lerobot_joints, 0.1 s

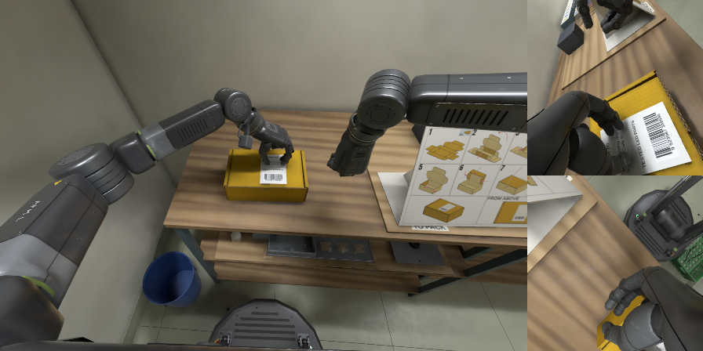R joints 111 44 -114 113 90 -70 -118, 474 -189 991, 74 8 -67, -67 -7 -74, 14, tips 15 33 124, 24 61 125, 6 62 125, -10 40 66, -21 39 60. L joints 70 19 -72 76 86 -62 -32, 521 -20 912, 1 0 -100, -18 98 0, 30, tips 14 -25 124, 24 -69 125, 5 -70 126, -10 -40 66, -22 -39 59. Torso joints 317. Base. Head 2 50. Camera 81 1 1401, 62 2 -79, 3 -100 0
{"right_j1.pos": 111.5, "right_j2.pos": 44.0, "right_j3.pos": -114.4, "right_j4.pos": 112.9, "right_j5.pos": 89.6, "right_j6.pos": -69.8, "right_j7.pos": -118.3, "right_grip.pos": 15, "right_thumb_x.pos": 15.0, "right_thumb_y.pos": 32.5, "right_thumb_z.pos": 124.0, "right_index_x.pos": 23.7, "right_index_y.pos": 61.3, "right_index_z.pos": 125.0, "right_middle_x.pos": 6.2, "right_middle_y.pos": 61.7, "right_middle_z.pos": 125.4, "right_ring_x.pos": -10.1, "right_ring_y.pos": 40.0, "right_ring_z.pos": 66.1, "right_little_x.pos": -21.3, "right_little_y.pos": 38.8, "right_little_z.pos": 60.0, "left_j1.pos": 70.5, "left_j2.pos": 19.4, "left_j3.pos": -72.3, "left_j4.pos": 75.5, "left_j5.pos": 86.5, "left_j6.pos": -61.7, "left_j7.pos": -31.8, "left_grip.pos": 31, "left_thumb_x.pos": 14.3, "left_thumb_y.pos": -25.0, "left_thumb_z.pos": 124.1, "left_index_x.pos": 23.6, "left_index_y.pos": -69.1, "left_index_z.pos": 125.1, "left_middle_x.pos": 5.1, "left_middle_y.pos": -70.0, "left_middle_z.pos": 125.7, "left_ring_x.pos": -9.8, "left_ring_y.pos": -39.9, "left_ring_z.pos": 65.8, "left_little_x.pos": -21.6, "left_little_y.pos": -39.2, "left_little_z.pos": 59.3, "t1.pos": 316.7, "forward.pos": 0.0, "left.pos": 0.0, "turn_left.pos": 0.0, "pan.pos": 1.7, "tilt.pos": 50.5}

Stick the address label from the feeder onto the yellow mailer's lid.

{"right_j1.pos": 111.5, "right_j2.pos": 44.0, "right_j3.pos": -114.4, "right_j4.pos": 113.0, "right_j5.pos": 89.6, "right_j6.pos": -69.8, "right_j7.pos": -118.3, "right_grip.pos": 15, "right_thumb_x.pos": 15.0, "right_thumb_y.pos": 32.9, "right_thumb_z.pos": 124.0, "right_index_x.pos": 23.7, "right_index_y.pos": 61.9, "right_index_z.pos": 124.8, "right_middle_x.pos": 6.1, "right_middle_y.pos": 61.9, "right_middle_z.pos": 125.2, "right_ring_x.pos": -10.2, "right_ring_y.pos": 40.1, "right_ring_z.pos": 66.0, "right_little_x.pos": -21.0, "right_little_y.pos": 38.7, "right_little_z.pos": 59.8, "left_j1.pos": 69.3, "left_j2.pos": 21.5, "left_j3.pos": -73.0, "left_j4.pos": 80.8, "left_j5.pos": 84.8, "left_j6.pos": -61.5, "left_j7.pos": -28.1, "left_grip.pos": 34, "left_thumb_x.pos": 15.0, "left_thumb_y.pos": -23.9, "left_thumb_z.pos": 125.2, "left_index_x.pos": 23.6, "left_index_y.pos": -69.3, "left_index_z.pos": 125.1, "left_middle_x.pos": 5.4, "left_middle_y.pos": -72.7, "left_middle_z.pos": 127.2, "left_ring_x.pos": -9.9, "left_ring_y.pos": -40.0, "left_ring_z.pos": 65.5, "left_little_x.pos": -21.2, "left_little_y.pos": -39.3, "left_little_z.pos": 59.0, "t1.pos": 316.5, "forward.pos": 0.0, "left.pos": 0.1, "turn_left.pos": 0.0, "pan.pos": 1.7, "tilt.pos": 50.4}
